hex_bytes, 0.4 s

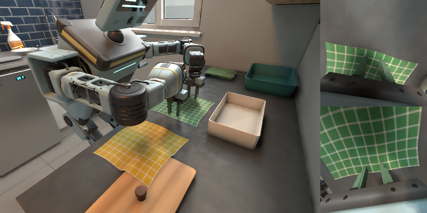R 64 417 640, 0 100 0, 84 0 -54, 35. L 184 420 818, 0 100 0, 83 0 -56, 35. Base. Camera 436, 0 51 86, 100 1 0

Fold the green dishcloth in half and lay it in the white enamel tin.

802802859800800800AE78038018527FB81E800AE7800800800
